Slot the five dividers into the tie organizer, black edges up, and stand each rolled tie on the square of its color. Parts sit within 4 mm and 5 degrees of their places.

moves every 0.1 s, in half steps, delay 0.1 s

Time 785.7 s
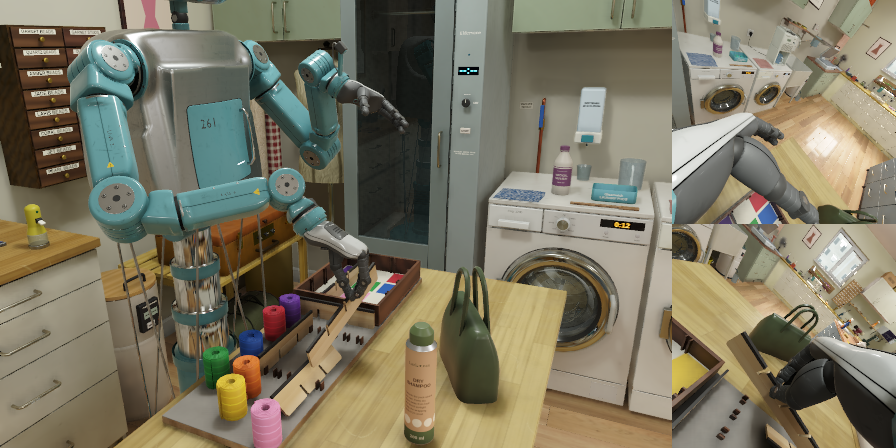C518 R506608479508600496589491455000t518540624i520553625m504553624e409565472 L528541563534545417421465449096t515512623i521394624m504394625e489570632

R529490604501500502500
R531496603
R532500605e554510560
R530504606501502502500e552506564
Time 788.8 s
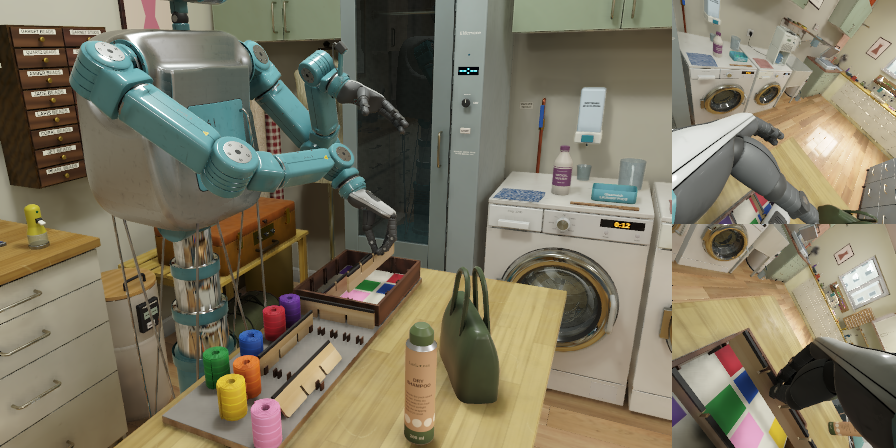C518 R522611538494596474595497468000t518540624i520553625m504552624e448556509 L528541563534545417421465449096t515512623i521394624m504394625e489570632

hold
R501506502
R503514501e504494504
R501518502e506492504
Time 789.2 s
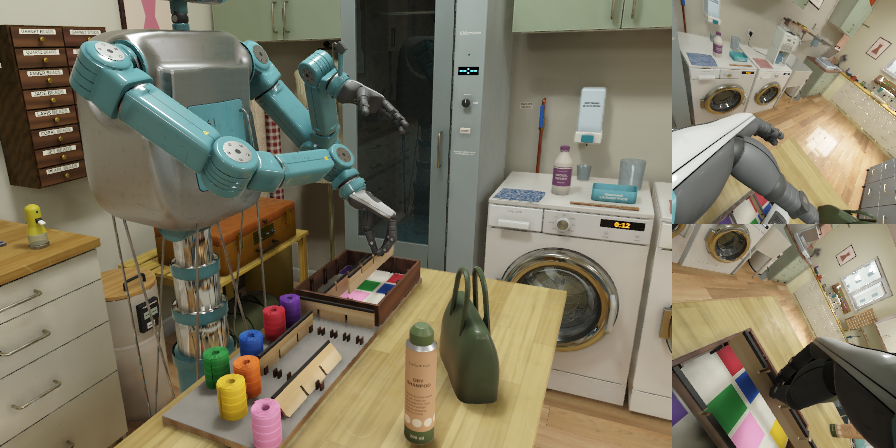C518 R522612538494596474595498468000t518540624i520553625m504552624e448556508 L528541563534545417421465449096t515512623i521394624m504394625e489570632

R501516502499500498500e505494502
R500518500
R500518500
R498514501
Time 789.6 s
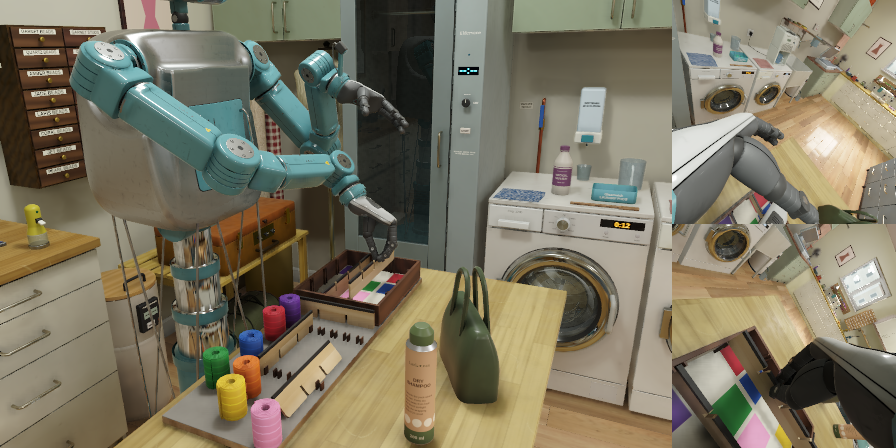C518 R523616538495596474595497468000t518540624i520553625m504552624e449555509 L528541563534545417421465449096t515512623i521394624m504394625e489570632

R498510501
hold
hold
R501506502497500504500
